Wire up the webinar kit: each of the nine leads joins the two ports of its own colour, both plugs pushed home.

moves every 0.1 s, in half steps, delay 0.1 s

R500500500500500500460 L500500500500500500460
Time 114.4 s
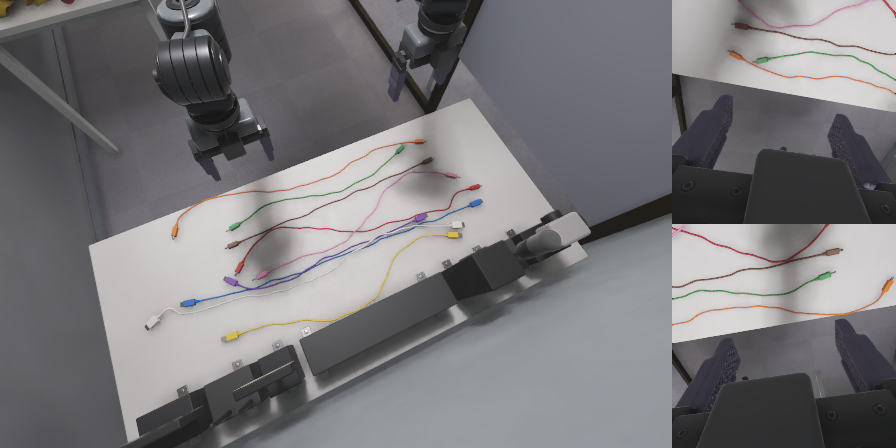C570 R459629326500600500409500458094e441582415 L543624369500600500409500458094e549579459

R498496496499506499460 L501496496499496499460
R497490489496516499460 L504490490496492499460
R493480480493526499500 L505484483494488497500
R490472472490538496500 L506480478493484496500
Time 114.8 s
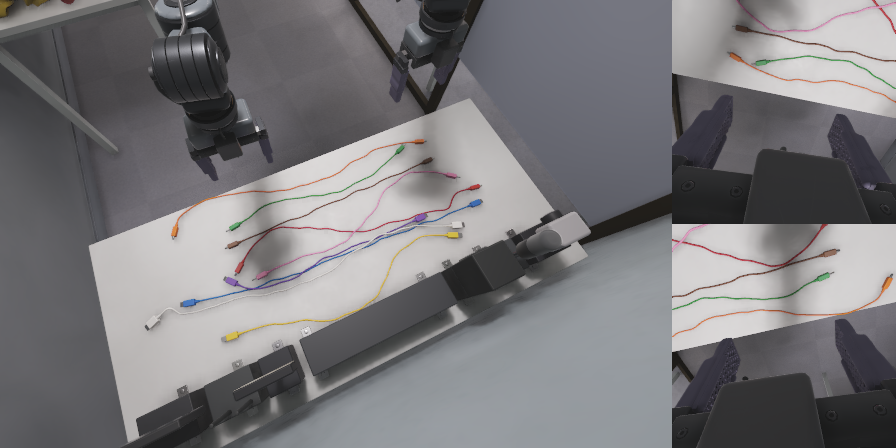C570 R458626324501600497405500469094e441581414 L544622367501600497412500453084e550579458

R487466464487546496500 L509476473490480493460
R486464462486550498500 L511470467488474492464
R487462461484552499500 L513466463488470492500
R487462461485552502460 L512466460488470489500
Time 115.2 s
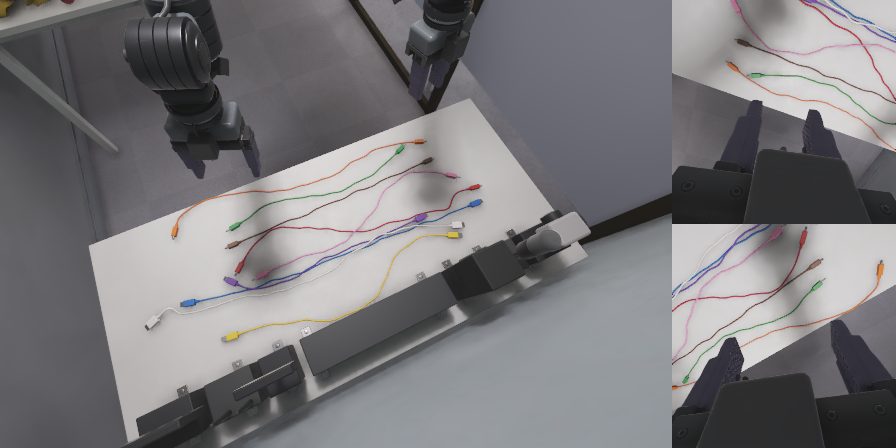C570 R456619317500599488400500501079e439581412 L546616361507599491421500439035e553577455

R487462461486552503460 L512464460488470489500
R486464462485552505500 L514464461488470489500
R486464462486552506500 L512464460490470488500
R486464462486552506500 L512464460491468486500
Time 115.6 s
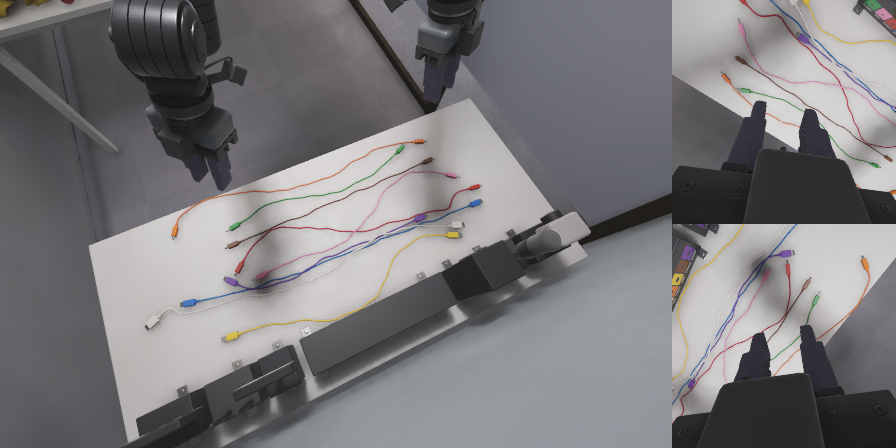C570 R453611309490597478409500541031e431578404 L549608352518597485437500422034e559573447

R485460460488552508500 L514462458491468486500
R487462461489552509500 L512464460491470486500
R487462461489552512500 L511464458494470486500
R486462462489552512500 L512464460495470485500
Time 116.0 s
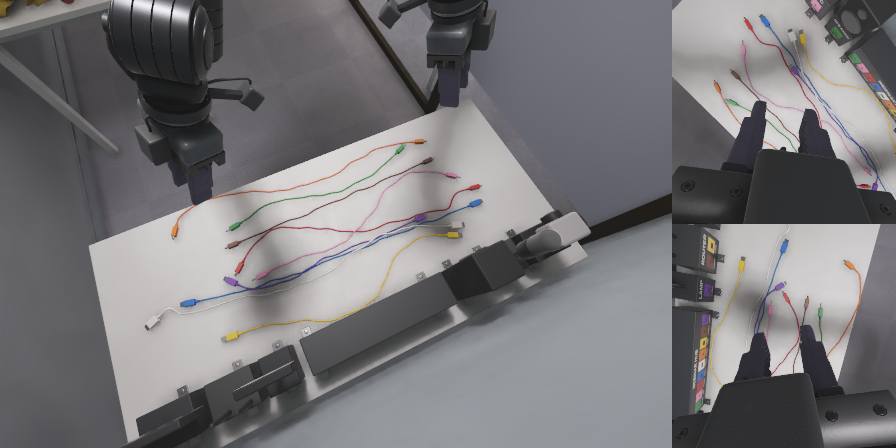C570 R450603300474593476432500574031e424570391 L552600343533593485458500409034e563565435

R485462460492552512500 L512462460495470485500
R487464461493552513500 L512464460495470485500
R487462461493552513500 L514464461495470485500
R487462464496552513500 L511466464497472486500
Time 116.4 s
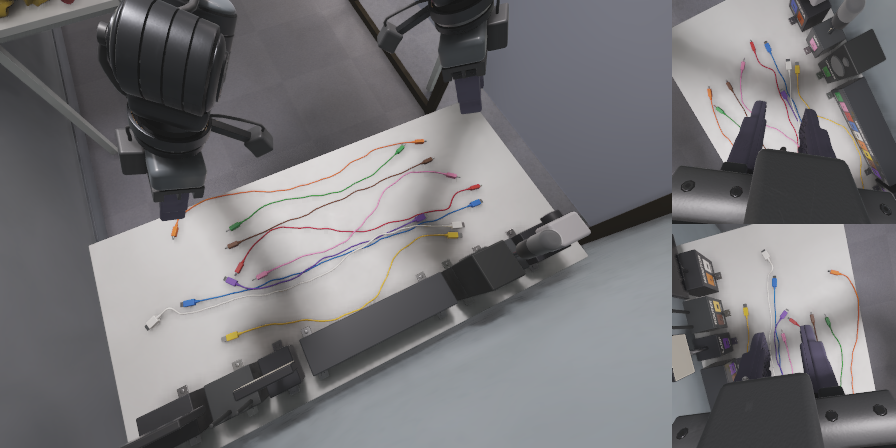C570 R446593290454588487472500596031e427555372 L555591333548587492484500401034e558550420

R489464465499548513500 L509472470498476487500
R490468466499542513500 L507476477500480489500
R492474473499534510500 L506482481500486492500
R495482482499526507500 L504486484500490494500
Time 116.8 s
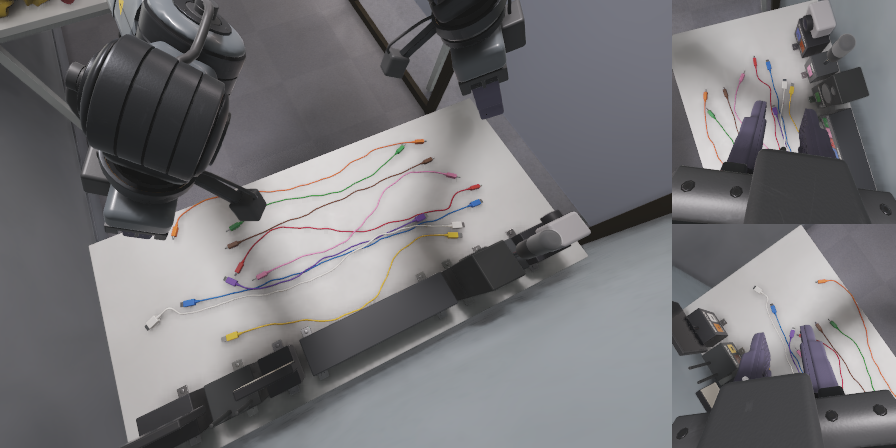C570 R444586283445583503506500600031e439541362 L557586327556583500499500400034e550539412

R495490490500516506500 L502492491500494497500
hold
hold
L500502500500500500500
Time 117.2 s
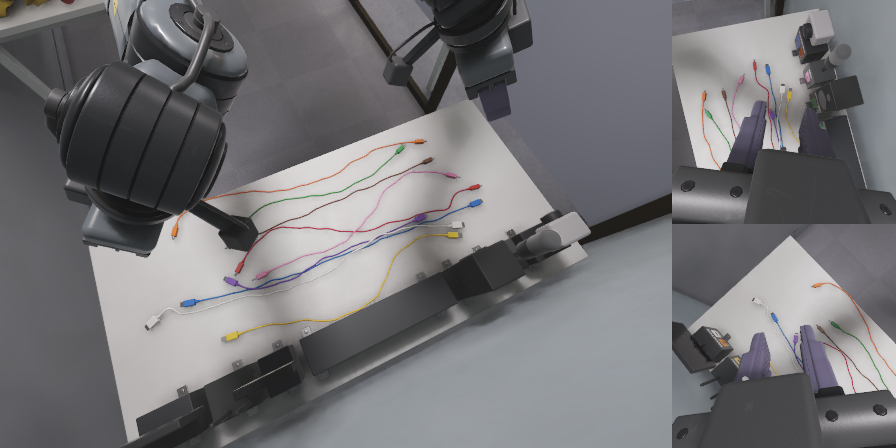C570 R443585281443582507513500599031e444537360 L557585326557582501502500400034e547536411

hold
hold
R500502500
R500506500e500508500 L500506500e500506500
R500514500e500516500 L500514500e500514500
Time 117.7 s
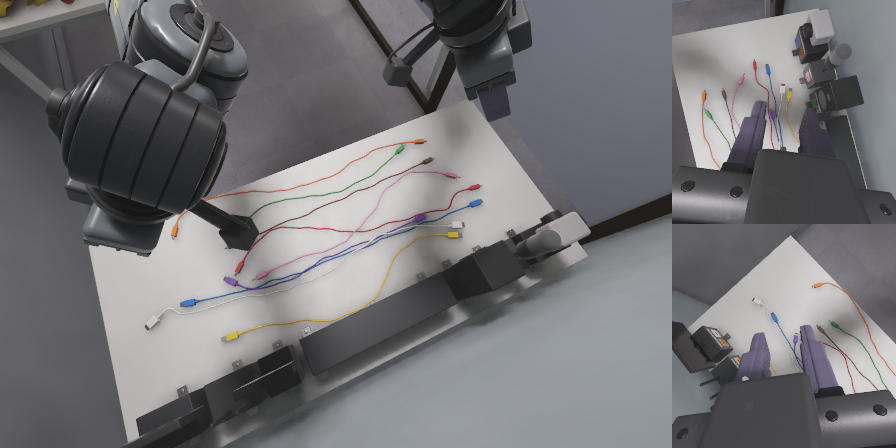C570 R443585281443582507513500599031e444537360 L557585326557582501502500400034e547536411

R500520500e500522500 L499520501e500520500
R500526500e500526500 L500526500e500526500
R500532500e500534500 L500532500e500532500
R501538501e500540500 L500538500e500538500
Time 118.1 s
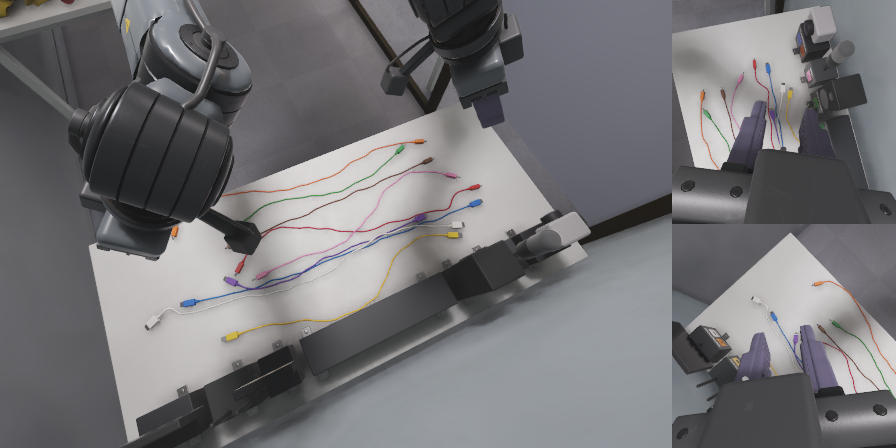C570 R443589281443582507513500599031e444542360 L557589326557582501502500400034e547541411

R500544500e500542500 L500544500e500542500
R500548500e503542500 L500548500e497542500
R500550500e504542501 L500550500e496542502
R500544500e501542501 L500544500e499540501
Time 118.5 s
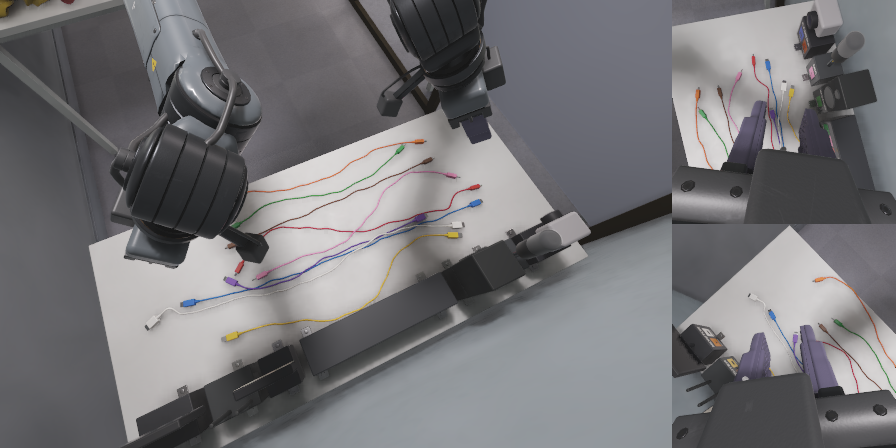C570 R443601282443582507513500599031e444553360 L557601326557582501502500400034e546552411

R500538500e500540500 L500538500e500540500
R500540500e500540500 L500540500e500540500
R500538500e500540500 L500538500e500540500
R500542500e500540500 L500542500e500540500
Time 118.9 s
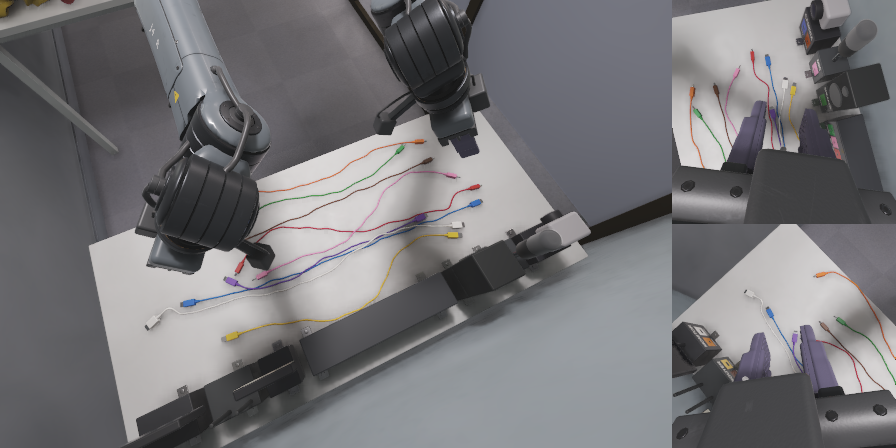C570 R443609282443582507512500599031e444560360 L557609326557582501502500400034e546559411

R501540499e500540500 L499540499e500540500
R500542500e500540500 L499540501e500540500
R500538500e500540500 L500538500e500540500
R500540500e500540500 L500542500e500540500
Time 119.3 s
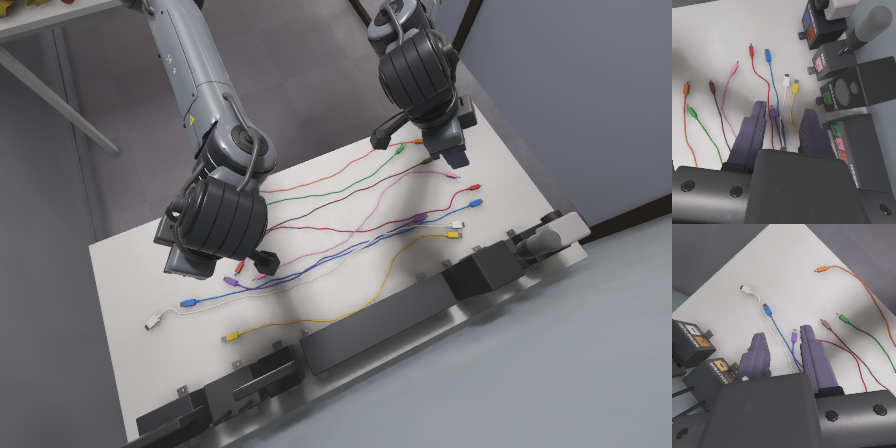C570 R443618281443582507513500599031e444569360 L557618326557582501502500400034e546568411

R500540500e500540500 L500540500e500540500
R500538500e500540500 L500538500e500540500
R500538500e499540499 L500538500e501540499
R500540500e500540500 L500540500e500540500
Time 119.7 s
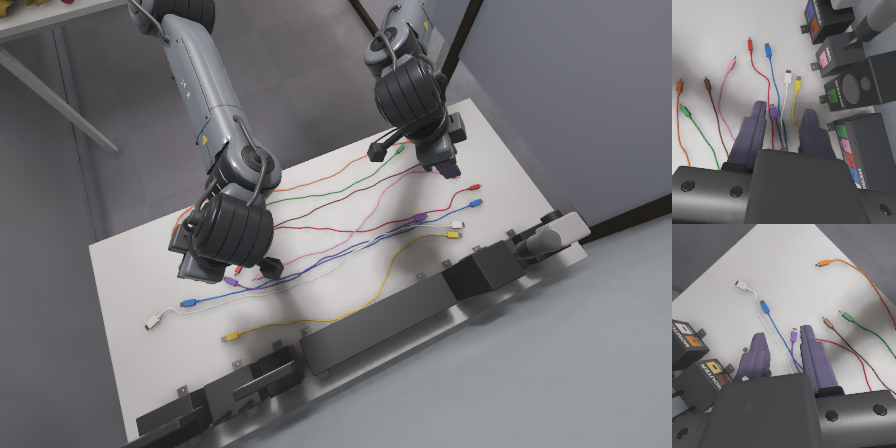C570 R443627282443582507512500599031e444578360 L557627326557582501502500400034e546577411

R500542500e500540500 L500542500e500540500
R500540500e500540500 L500540500e500540500
R500538500e500540500 L500538500e501540499
R500540500e500540500 L500540500e500540500
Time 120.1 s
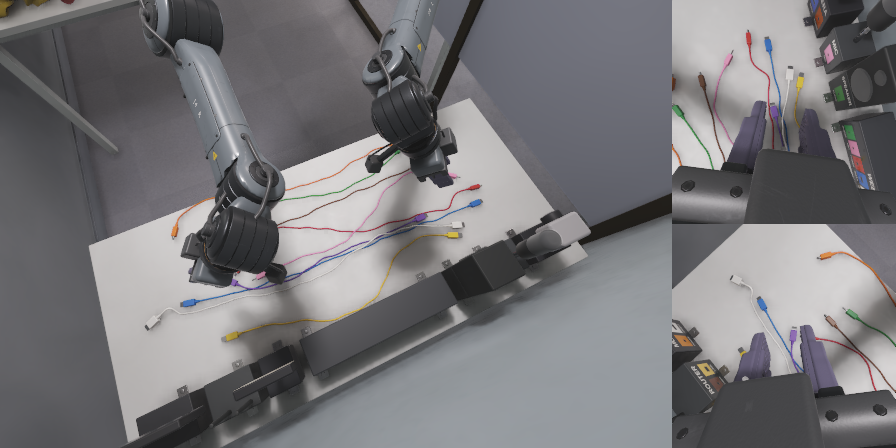C570 R443637282443582507513500599031e444589360 L557637326557582501502500400034e546588411

R500540500e500540500 L500540500e500540500
R500540500e500540500 L500540500e500540500
R500538500e499540499 L500538500e501540499
R500538500e500540500 L500538500e500540500
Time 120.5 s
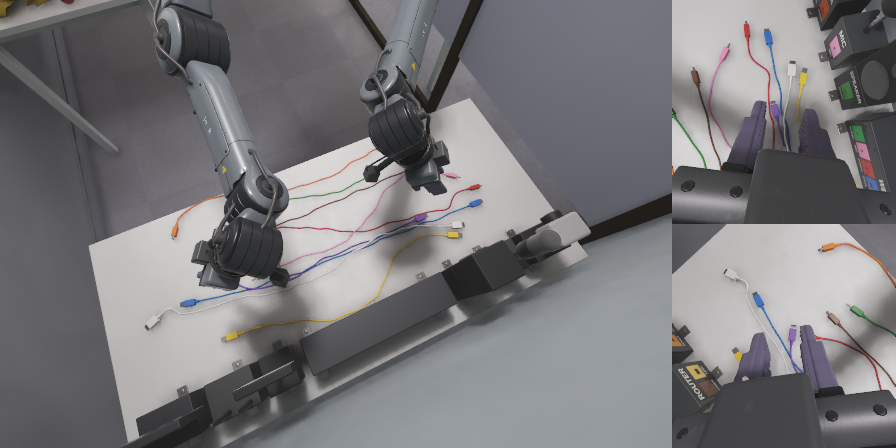C570 R443645282443582507512500599031e444596360 L557645326557582501502500400034e546595411

R500542500e500540500 L500542500e500540500
R500540500e500540500 L500540500e500538500
R500540500e500540500 L500538500e500538500
R500538500e500540500 L500538500e500540500
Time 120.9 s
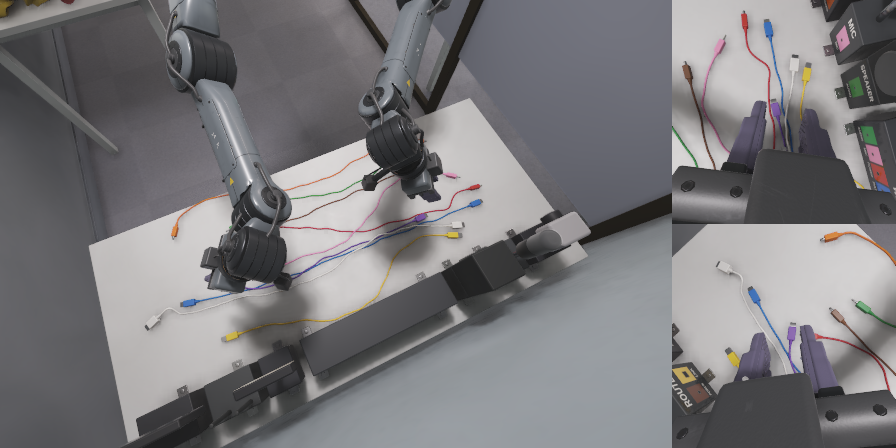C570 R443655282443582507513500599031e444607360 L557655326557582501502500400034e546606411

R500538500e500540500 L500540500e500540500
R500538500e500540500 L500538500e503540500
R500540500e500540500 L500540500e500540500
R500540500e500540500 L500540500e500540500
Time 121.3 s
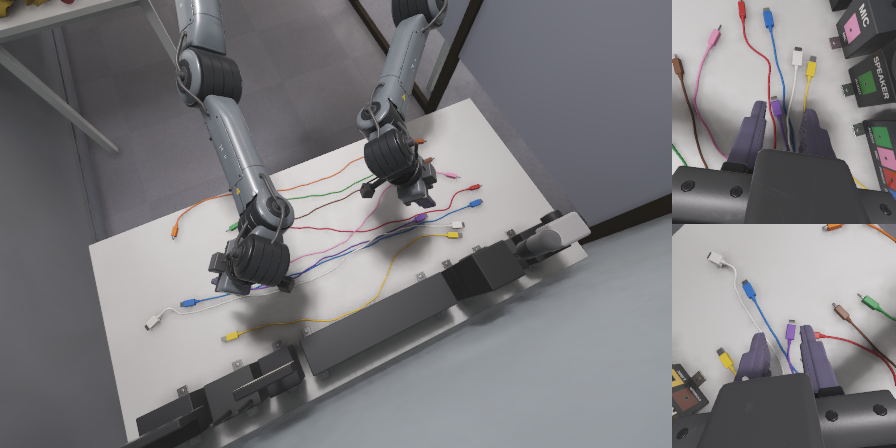C570 R443664282443582507512500599031e444616360 L557664326557582501502500400034e546615411

R500542500e500540500 L500540500e500540500
R500540500e500540500 L500540500e500540500
R500540500e500540500 L500540500e500540500
R500538500e500540500 L500538500e500540500
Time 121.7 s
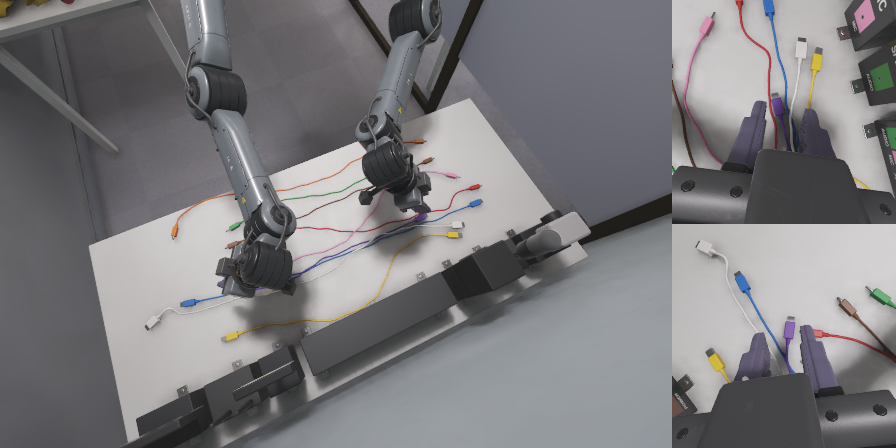C570 R443672282443582507513500599031e444623360 L557672326557582501502500400034e546622411

R500534500e497540500 L500536500e503540500
R500530500e496538499 L500530500e506538500
R500524500e496530499 L500522500e504530498
R500516500e499520499 L500516500e501520499
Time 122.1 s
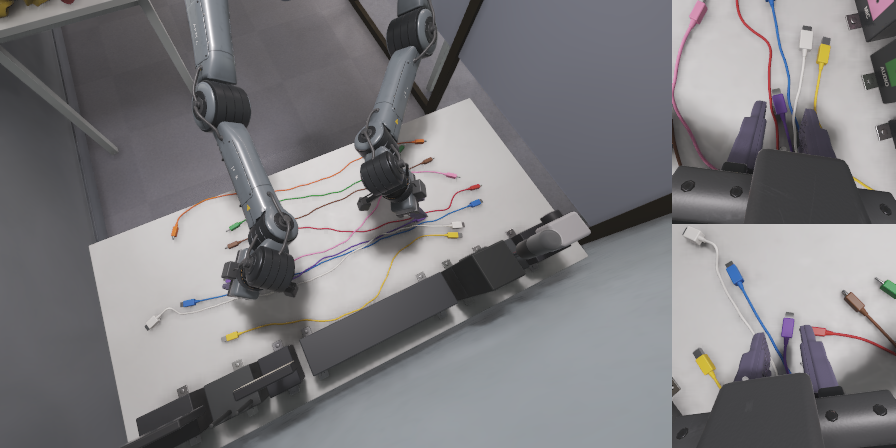C570 R443680282443582507512500599031e444632360 L557679326557582501502500400034e547630411

R499510499e500510500 L501510499e500510500
Le500504500
R500502500 L500502500
hold
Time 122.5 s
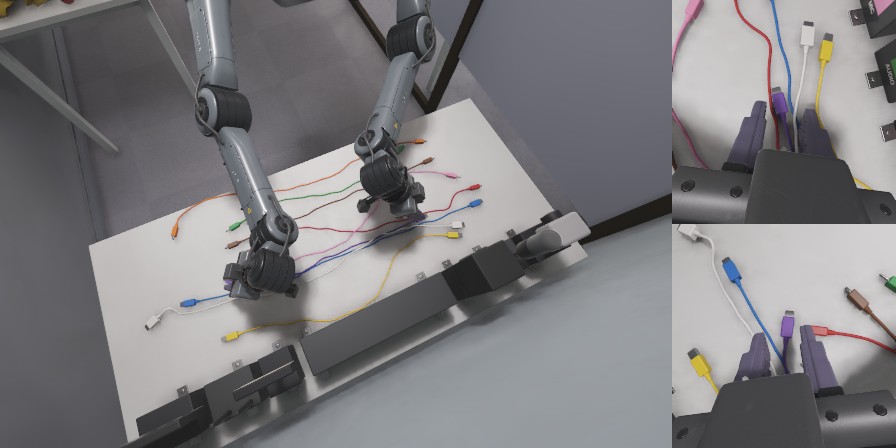C570 R443682281443582507513500599031e444634360 L557682326557582501502500400034e547633411

hold
R497504500500502500496 L503504500
R490516502500510500500 L511516500
R480530504499518499500 L521530500
